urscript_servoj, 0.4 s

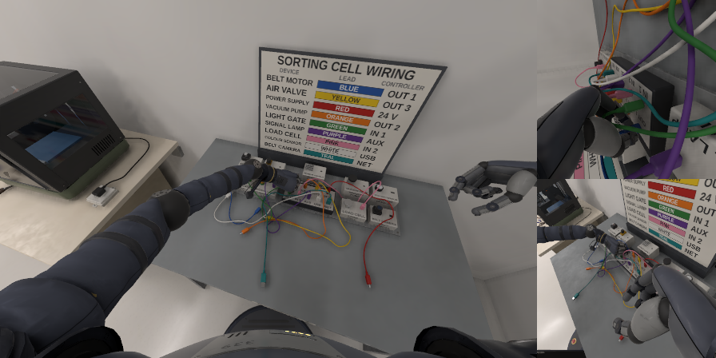R joints -10 133 -39 100 15 68 124, 342 -412 1158, -41 64 -65, 91 36 -23, 16, tips 15 25 124, 15 69 125, 7 44 75, -10 40 66, -22 39 59. L joints 57 4 -81 42 -55 38 34, 632 -107 858, 63 -44 -64, 61 79 5, 0, tips 16 -36 124, 16 -58 126, 7 -45 63, -10 -43 56, -22 -41 51. Torso joints 789. Base. Head 0 50. Camera 126 -1 1495, 64 0 -77, 0 -100 0
servoj([-0.1678, 2.3282, -0.6865, 1.7461, 0.2687, 1.1857, 2.1693]) # right
rq_move(212) # right
set_thumb([0.015, 0.025, 0.124]) # right
set_index([0.015, 0.069, 0.125]) # right
set_middle([0.007, 0.044, 0.075]) # right
set_ring([-0.010, 0.040, 0.066]) # right
set_little([-0.022, 0.039, 0.059]) # right
servoj([0.9979, 0.0742, -1.4192, 0.7409, -0.9611, 0.6625, 0.5929]) # left
rq_move(255) # left
set_thumb([0.016, -0.036, 0.124]) # left
set_index([0.016, -0.058, 0.126]) # left
set_middle([0.007, -0.045, 0.063]) # left
set_ring([-0.010, -0.043, 0.056]) # left
set_little([-0.022, -0.041, 0.051]) # left
set_torso([0.789])
set_base([0.000, 0.000, 0.0000])
set_head([0.0001, 0.8811])

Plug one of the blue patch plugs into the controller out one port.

set_index([0.015, 0.068, 0.125]) # right
set_little([-0.021, 0.040, 0.058]) # right
servoj([0.9982, 0.0741, -1.4204, 0.7392, -0.9629, 0.6609, 0.5932]) # left
rq_move(222) # left
set_thumb([0.015, -0.026, 0.125]) # left
set_index([0.015, -0.066, 0.126]) # left
set_middle([0.006, -0.043, 0.073]) # left
set_ring([-0.010, -0.040, 0.065]) # left
set_little([-0.021, -0.039, 0.059]) # left
set_base([0.000, 0.000, 0.0002])
